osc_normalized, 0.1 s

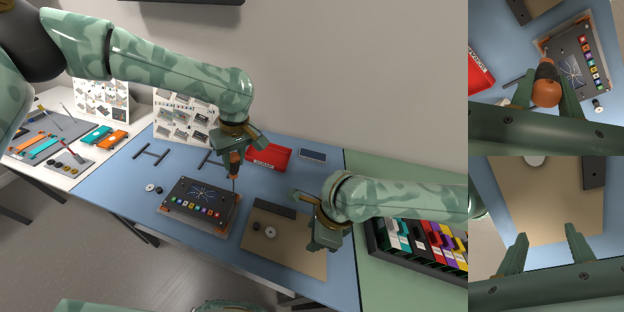R 316 -185 96, -1 -1 -100, 97 -25 -1, 52. L 454 40 212, 0 1 -100, -56 83 0, 31. Base. Camera 140 8 569, 69 7 -72, 10 -100 0

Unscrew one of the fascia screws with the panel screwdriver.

[0.000, 0.000, 0.000, 0.000, 0.000, 0.000, 0.06, 0.000, 0.000, 0.000, 0.000, 0.000, 0.000, 1.00, 0.000, 0.000, 0.000]
